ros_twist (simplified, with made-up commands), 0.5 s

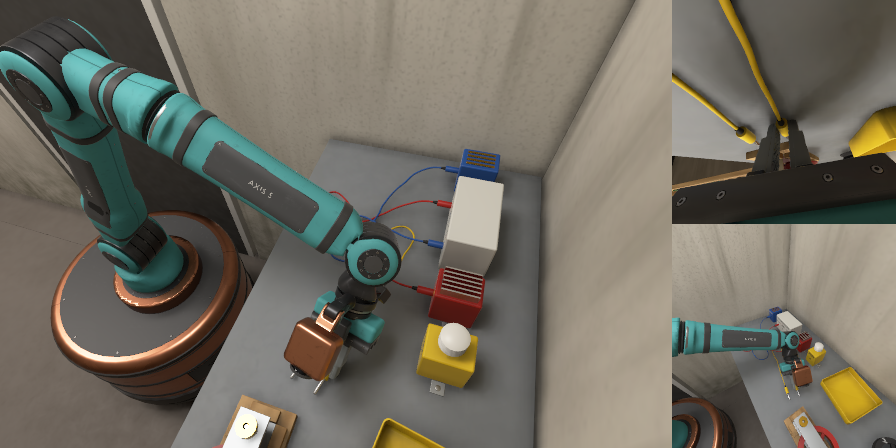R 626 -417 16, -35 -53 -77, 84 -54 0, 12. Camera 673 -634 702, -4 61 -79, 100 0 -5

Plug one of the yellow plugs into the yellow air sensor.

twist: {linear: {x: 0.021, y: 0.003, z: 0.062}, angular: {x: -0.01, y: 0.00, z: 0.71}}
gripper: {position: 0.000}
